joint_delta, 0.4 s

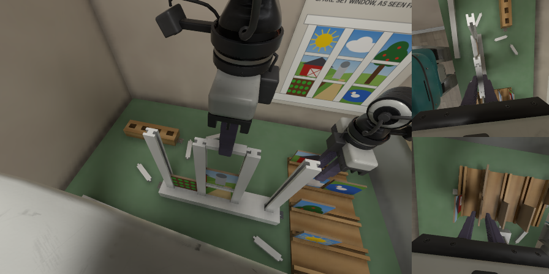R joints 103 41 -123 99 -84 64 -41, 468 -226 858, 0 0 -100, -100 -7 0, 30. L joints 127 21 -104 114 -58 78 -1, 332 44 1065, 0 0 -100, 100 7 0, 17. Torso joints 378. Base. Head 18 53. Camera 140 23 1339, 57 19 -80, 31 -95 0

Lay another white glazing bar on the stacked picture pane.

R494503498497496495496500 L465492469525449456524483 E499500
